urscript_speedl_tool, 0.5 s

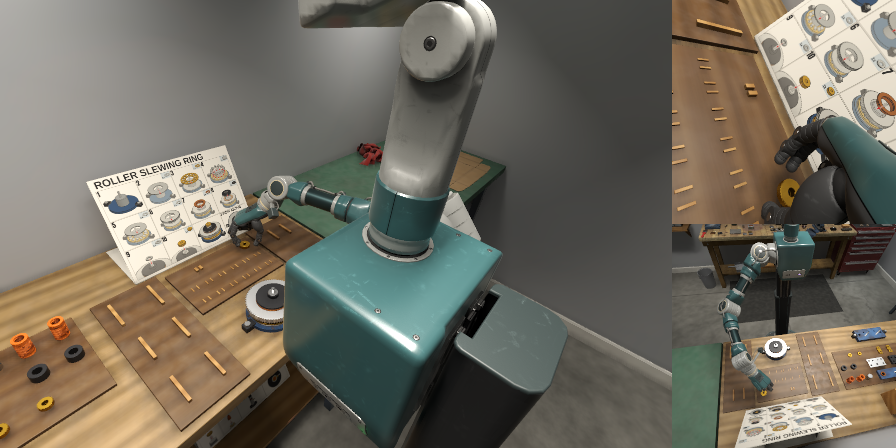R -203 697 863, -1 100 -1, -100 -1 -5, 39, tips 15 22 124, 23 75 125, 6 75 125, -10 40 66, -21 40 59. Base. Camera 757, 6 57 82, 99 -11 0

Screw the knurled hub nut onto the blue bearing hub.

speedl(in_tool([-0.055, 0.024, 0.035, 0.00, -0.02, -0.05]), a=5)
rq_move(135)
set_thumb([-0.003, -0.027, 0.005])
set_index([0.000, 0.013, 0.003])
set_middle([0.000, 0.013, 0.003])
set_ring([0.000, 0.000, 0.003])
set_little([0.000, 0.001, 0.002])
set_base([0.000, 0.000, 0.000])
